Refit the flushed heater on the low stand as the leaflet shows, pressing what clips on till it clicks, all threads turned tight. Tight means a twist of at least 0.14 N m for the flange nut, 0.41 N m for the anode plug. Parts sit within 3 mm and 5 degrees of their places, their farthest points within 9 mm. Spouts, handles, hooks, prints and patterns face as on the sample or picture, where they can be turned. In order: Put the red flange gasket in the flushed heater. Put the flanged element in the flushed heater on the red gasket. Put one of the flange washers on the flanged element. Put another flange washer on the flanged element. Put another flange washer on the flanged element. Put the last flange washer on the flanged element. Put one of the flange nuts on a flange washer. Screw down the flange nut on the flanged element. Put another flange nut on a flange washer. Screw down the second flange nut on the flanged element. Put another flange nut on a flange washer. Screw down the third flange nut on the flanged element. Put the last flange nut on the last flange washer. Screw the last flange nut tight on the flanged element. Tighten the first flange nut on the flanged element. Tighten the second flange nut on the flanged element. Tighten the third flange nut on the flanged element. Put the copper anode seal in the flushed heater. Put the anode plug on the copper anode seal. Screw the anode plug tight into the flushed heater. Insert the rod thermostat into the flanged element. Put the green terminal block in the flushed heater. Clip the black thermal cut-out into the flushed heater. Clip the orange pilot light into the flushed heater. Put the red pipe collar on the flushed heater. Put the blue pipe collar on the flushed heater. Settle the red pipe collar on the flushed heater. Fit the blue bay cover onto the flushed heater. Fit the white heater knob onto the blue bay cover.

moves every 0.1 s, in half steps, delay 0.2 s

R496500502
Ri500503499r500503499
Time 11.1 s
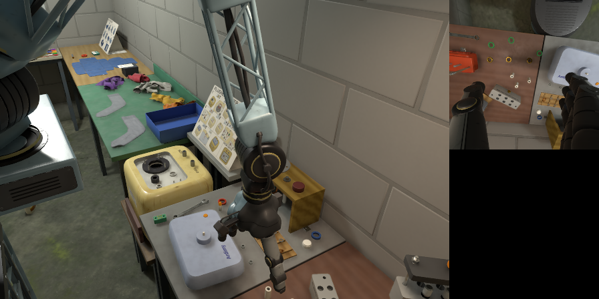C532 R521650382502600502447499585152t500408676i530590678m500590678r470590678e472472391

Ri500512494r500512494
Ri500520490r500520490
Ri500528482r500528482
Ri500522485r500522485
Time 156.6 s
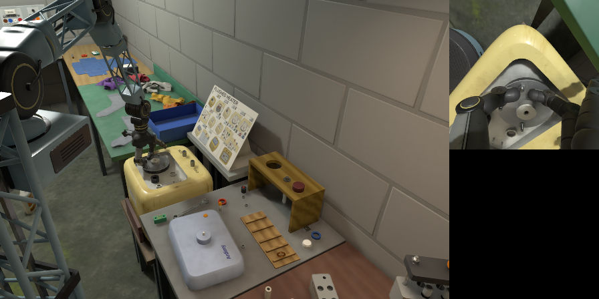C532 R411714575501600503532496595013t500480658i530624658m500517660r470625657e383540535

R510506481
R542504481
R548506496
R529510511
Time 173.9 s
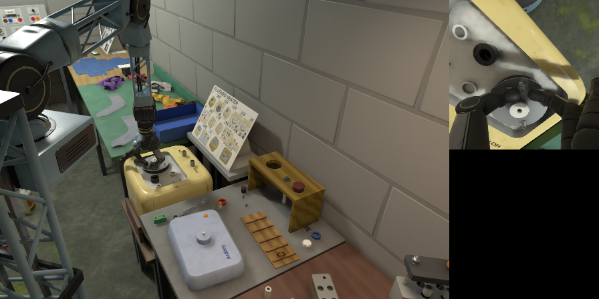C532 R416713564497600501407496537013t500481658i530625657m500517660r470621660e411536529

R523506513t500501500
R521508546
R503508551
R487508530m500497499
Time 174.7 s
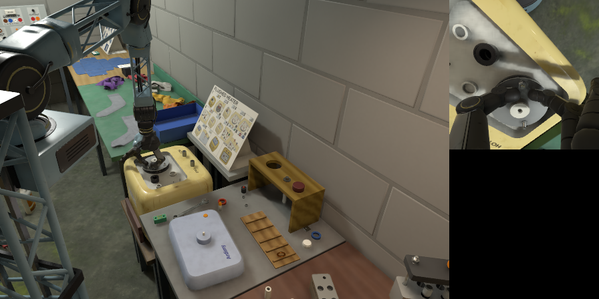C532 R416713564497600501407496537012t500481658i530625657m500517660r470621660e411536529

R523506513
R522506545
R504506548m500499500
R487508530
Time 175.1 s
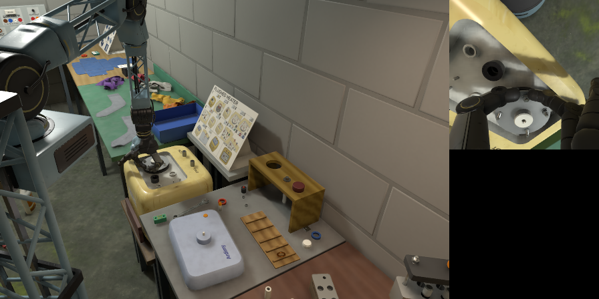C532 R417713559497600502407496536013t500481658i530625657m500517660r470621660e411534529

R471508489
R471504456
R490504453
R507508471
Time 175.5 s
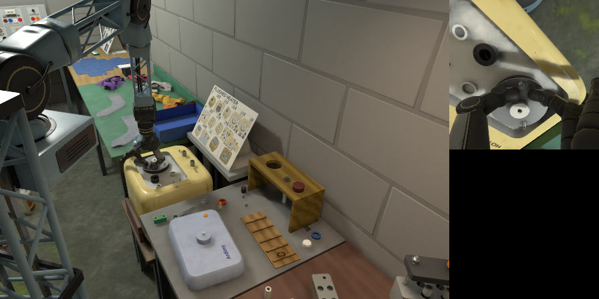C532 R416714564497600501407496537013t500481658i530625657m500517660r470621660e411536529

R523508513
R522506545
R504506548
R488508527
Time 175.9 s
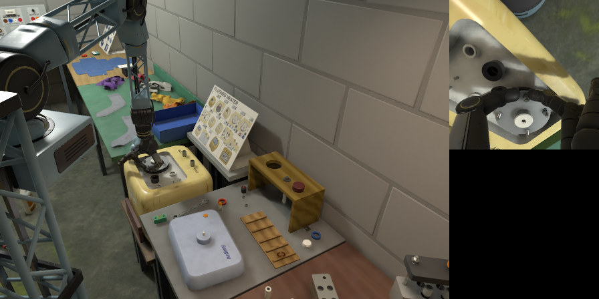C532 R417713559497600502407496536013t500481658i530625657m500517660r470621660e411534529

R471506489
R471504456
R490504453
R508508473
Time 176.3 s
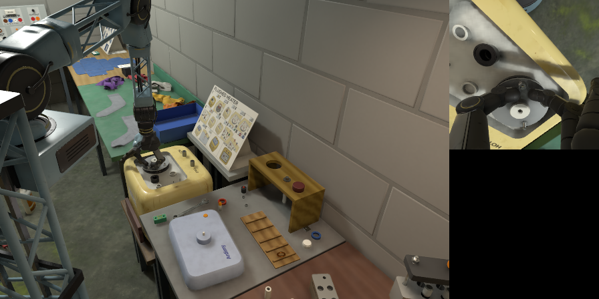C532 R416714564497600501407496537013t500481658i530625657m500517661r470621660e412536529

R521508513
R522506545
R504506548
R489508529m500498499
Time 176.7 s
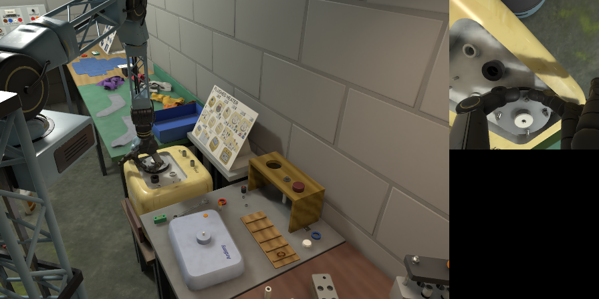C532 R417713559497600502407496536013t500481658i530625657m500517661r470621660e411535529

R471508489
R470504455
R489504451
R508506473
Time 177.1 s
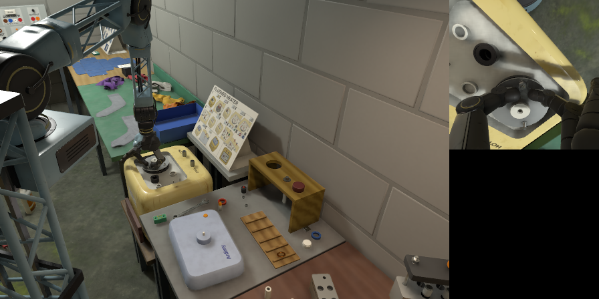C532 R417714564497600501407496537013t500480658i530625657m500517660r470621660e412536529

R521506513
R521506546
R505508547
R490510528
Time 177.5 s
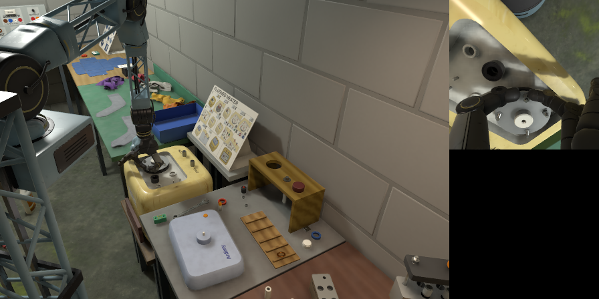C532 R417713559497600502407496536013t500481658i530625657m500517660r470621660e411535529

R473506488
R470504455
R487504452
R506506474
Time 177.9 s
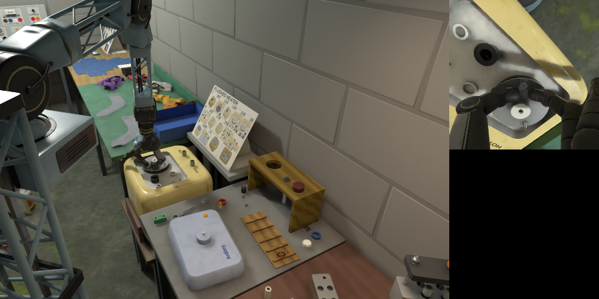C532 R417714564497600501407496537013t500481658i530625657m500517660r470621660e412536529

R520506516
R522508545
R515508540
hold
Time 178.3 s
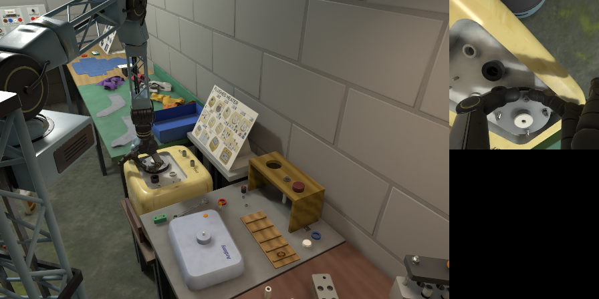C532 R417713559497600502407496536013t500481658i530625657m500517660r470621660e412535529

hold
hold
hold
hold
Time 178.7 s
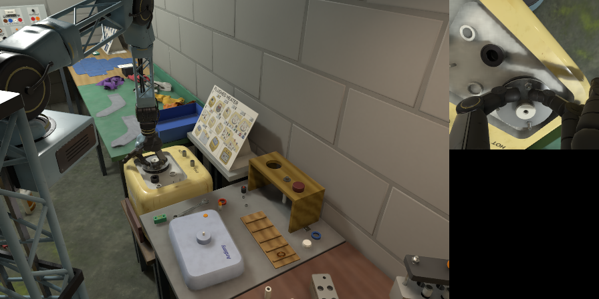C532 R420714564497600501407496537013t500481658i530625657m500517660r470621660e415536528

hold
R487504509
R475504512
R468504488
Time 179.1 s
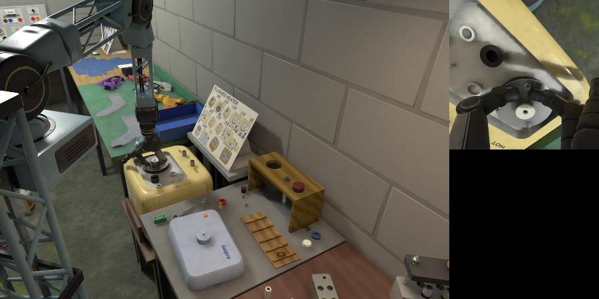C532 R420714564497600502407496537013t500481658i530625657m500517660r470621660e414536528

R473506455
R491506450
R507508471
R521506513
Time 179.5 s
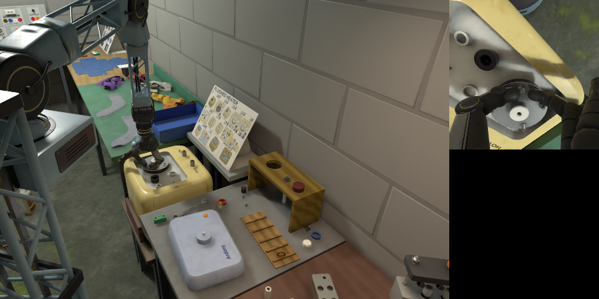C532 R416713562497600502407496537014t500480658i530625657m500517660r470621660e410535529

R522506545
R505506547
R488508527
R470506487
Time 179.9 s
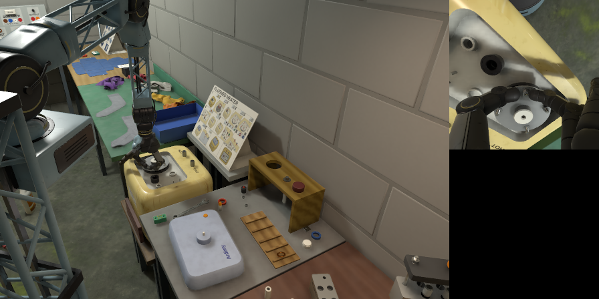C532 R418713562497600502407496536014t500481658i530625657m500518660r470621660e413535529

R470504455
R487504452
R508508473
R521508513
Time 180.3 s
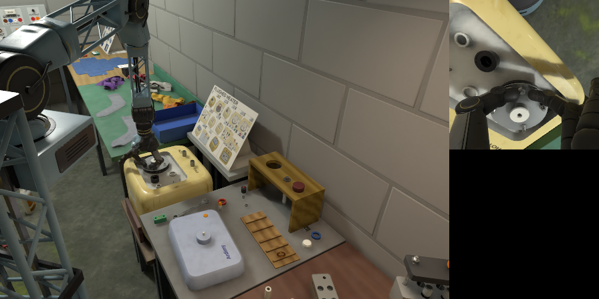C532 R415713561497600502407496537014t500480658i530625657m500517660r470621660e410535529

R522506545
R505506547
R488508527
R471506489
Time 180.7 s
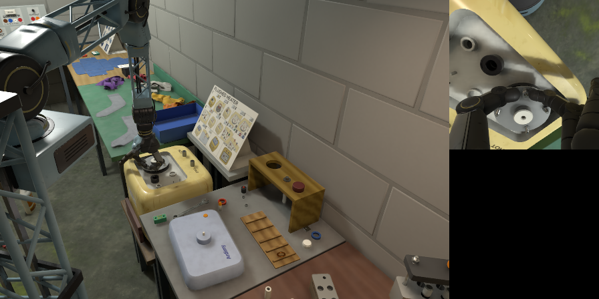C532 R418713562497600502407496536014t500481658i530625657m500518660r470621660e413536529

R471504456
R487504452
R506506474
R521508513
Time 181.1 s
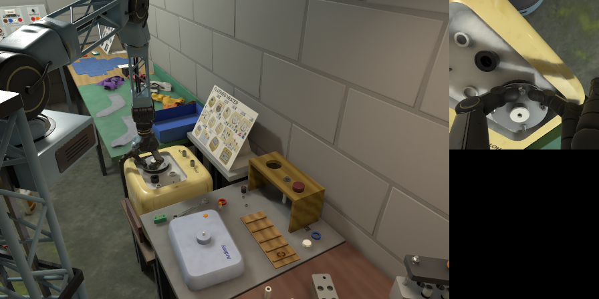C532 R416713561497600502407496537014t500480658i530625657m500517660r470621660e411535529

R522508545
R505508547
R488508527
R473506488
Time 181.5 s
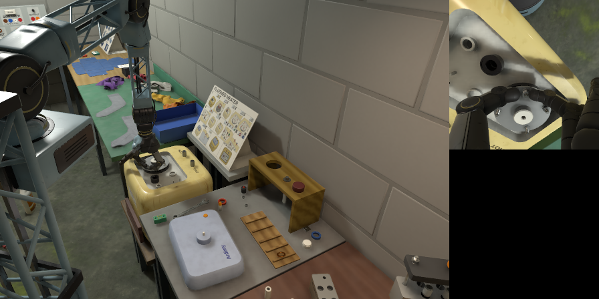C532 R418713562497600502407496536014t500481658i530625657m500518660r470621660e413536529

R470504455
R487504452
R506506474
R521508513
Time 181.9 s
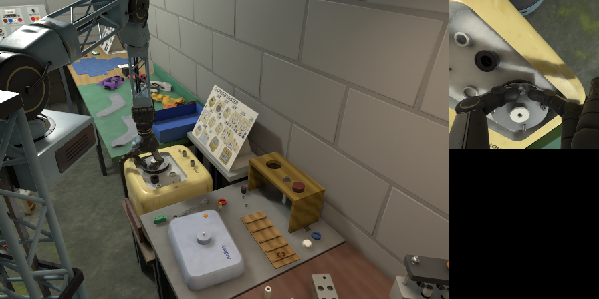C532 R416714561497600502407496537014t500480658i530625657m500517660r470621660e411535529

R521508546
R505506547
R489506526
R472506486
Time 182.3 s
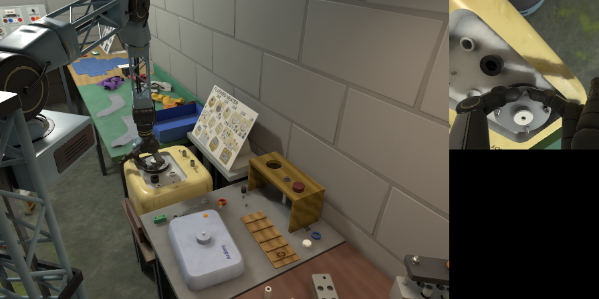C532 R418714562497600502407496536014t500481658i530625657m500518660r470621660e413536529

R471506456
R488506454
R505506472
R519506514
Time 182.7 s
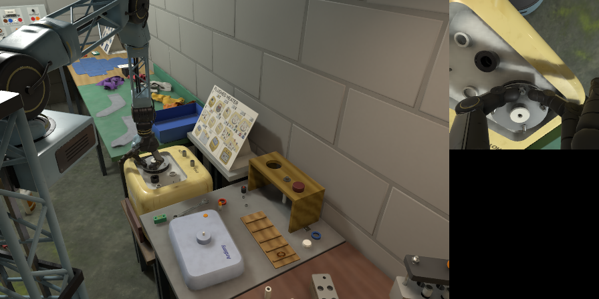C532 R416714561497600502407496537014t500479658i530625657m500517660r470621660e411535529

R521506546
R505506547
R489506526
R472506486
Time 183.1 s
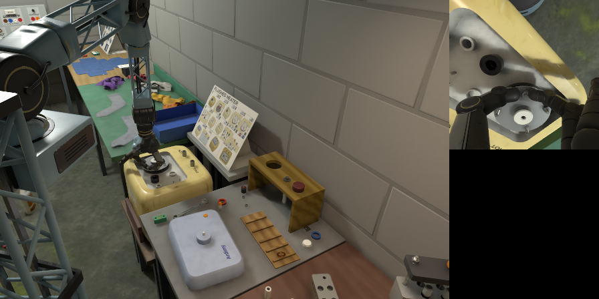C532 R418714562497600502407496536014t500481658i530625657m500518660r470621660e413536529

R472506454
R487506452
R506506474
R519506514
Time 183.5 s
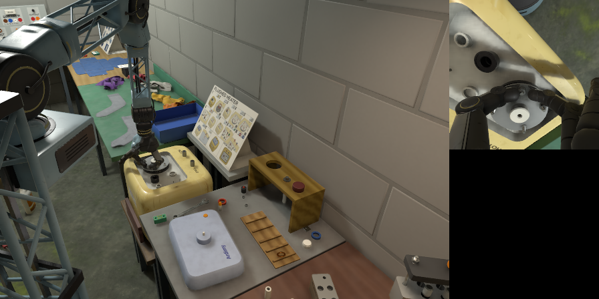C532 R416714561497600502407496537014t500480658i530625657m500517660r470621660e411535529

R522506545
R515506540
hold
hold
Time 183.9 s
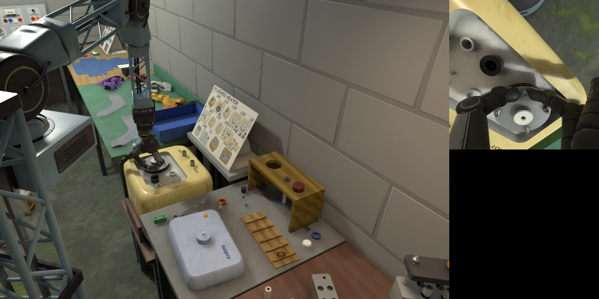C532 R418714562497600502407496536014t500481658i530625657m500518660r470621660e413536529

hold
hold
hold
hold
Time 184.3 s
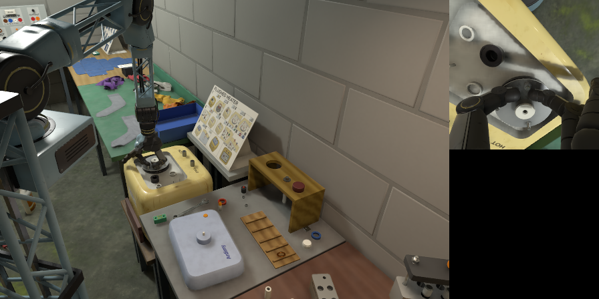C532 R419714564497600502407496537012t500481658i530625657m500517660r470621660e415537528

R486504508
R475504512500498500500
R470504487
R475504454
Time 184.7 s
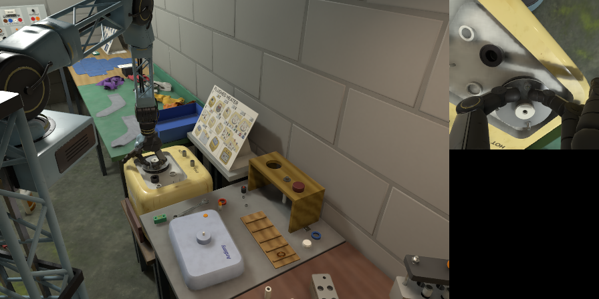C532 R419714565497600502407496537012t500481658i530625657m500517660r470621660e414537528

R492504452
R507508471
R521508513
R522508545
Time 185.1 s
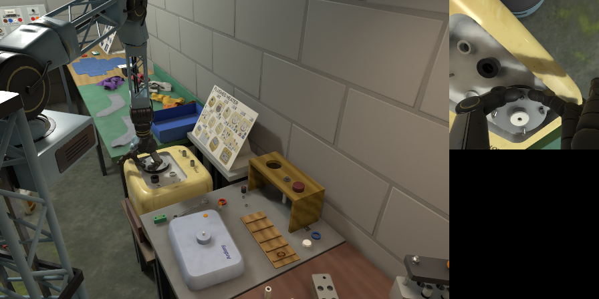C532 R415713559497600502407496536013t500480658i530625657m500517660r470621660e410534529

R505506547
R488508527
R471506489
R471504456
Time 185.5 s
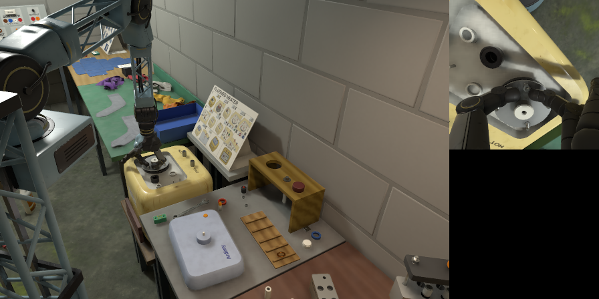C532 R419713564497600502407496536013t500481658i530625657m500517660r470621660e415536528

R488504454
R507506471
R523506513
R522506545
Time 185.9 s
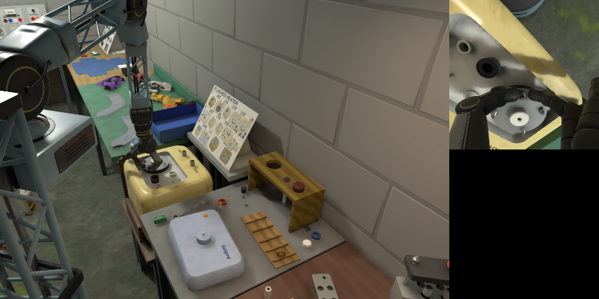C532 R415713559497600502407496536013t500480658i530625657m500517660r470621660e410534529

R504508548
R486508528
R471508489
R473504455
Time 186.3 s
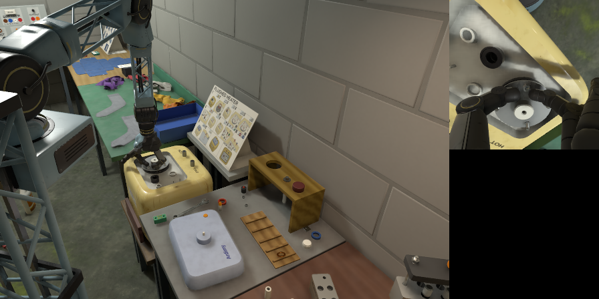C532 R419713564497600502407496536013t500481658i530625657m500517660r470621660e415536528

R489504451
R508506473
R521508513
R521508546
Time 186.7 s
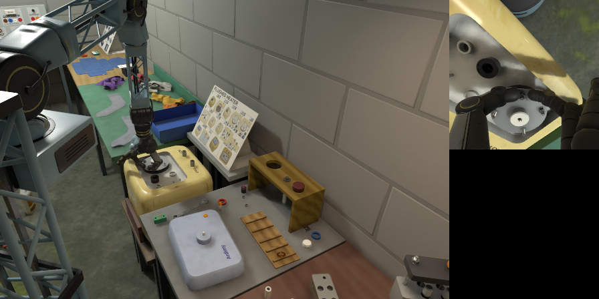C532 R415713559497600502407496536013t500480658i530625657m500517660r470621660e410534529

R504506548
R488508527
R473506488
R472504454
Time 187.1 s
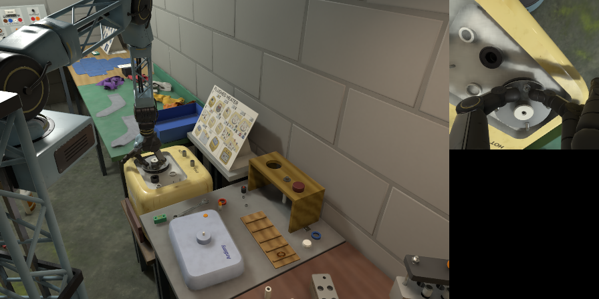C532 R419714564497600502407496536013t500481658i530625657m500517660r470621660e415536528

R488504454
R506508474
R519508514
R521508546
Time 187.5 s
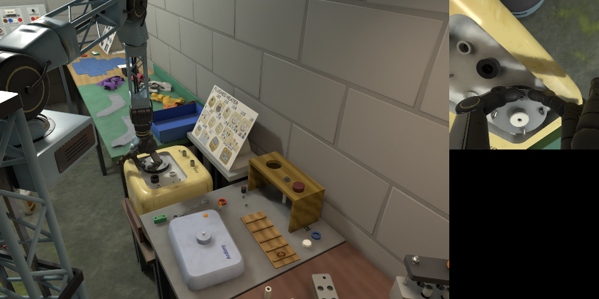C532 R415713559497600502407496536013t500481658i530625657m500517660r470621660e410534529

R505506547
R489508526
R473506488
R472506454
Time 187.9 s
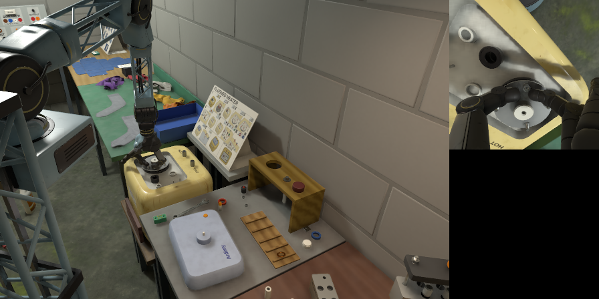C532 R419714564497600502407496536013t500481658i530625657m500517660r470621660e415537528

R487504452
R506506474
R519506514
R521508546
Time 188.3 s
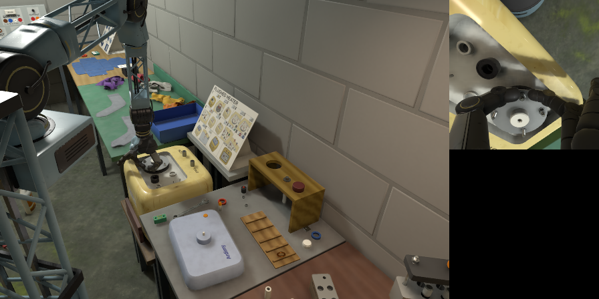C532 R415714559497600502407496536013t500481658i530625657m500517660r470621660e410535529

R505508547
R490508528
R473506488
R470506455
